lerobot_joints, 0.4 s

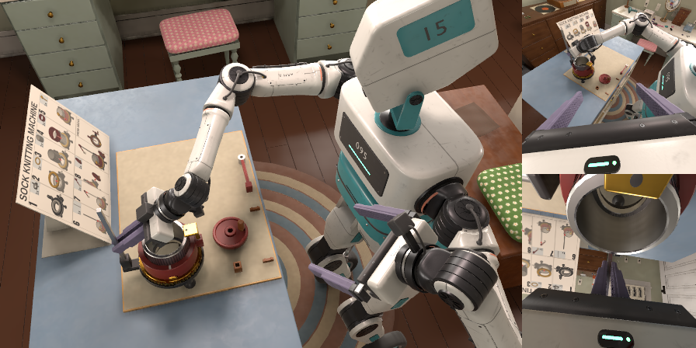R joints 102 10 -109 68 -123 63 -99, 737 -82 172, 76 -13 -64, 16 99 -1, 9. L joints 90 71 -31 107 -46 97 4, 337 228 431, 22 -73 -64, -86 -45 22, 128. Torso joints 362. Base. Camera 612 559 1161, -22 -57 -79, -93 38 -2
{"right_j1.pos": 102.4, "right_j2.pos": 10.1, "right_j3.pos": -109.3, "right_j4.pos": 68.0, "right_j5.pos": -123.0, "right_j6.pos": 63.3, "right_j7.pos": -99.1, "right_grip.pos": 7, "left_j1.pos": 90.5, "left_j2.pos": 71.1, "left_j3.pos": -31.3, "left_j4.pos": 106.9, "left_j5.pos": -45.9, "left_j6.pos": 97.1, "left_j7.pos": 3.5, "left_grip.pos": 100, "t1.pos": 362.5, "forward.pos": 0.0, "left.pos": 0.0, "turn_left.pos": 0.0}

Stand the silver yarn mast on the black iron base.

{"right_j1.pos": 102.3, "right_j2.pos": 9.9, "right_j3.pos": -109.1, "right_j4.pos": 67.7, "right_j5.pos": -122.6, "right_j6.pos": 63.5, "right_j7.pos": -99.1, "right_grip.pos": 18, "left_j1.pos": 90.5, "left_j2.pos": 71.1, "left_j3.pos": -31.3, "left_j4.pos": 106.9, "left_j5.pos": -45.9, "left_j6.pos": 97.1, "left_j7.pos": 3.5, "left_grip.pos": 100, "t1.pos": 362.4, "forward.pos": 0.0, "left.pos": 0.0, "turn_left.pos": 0.0}
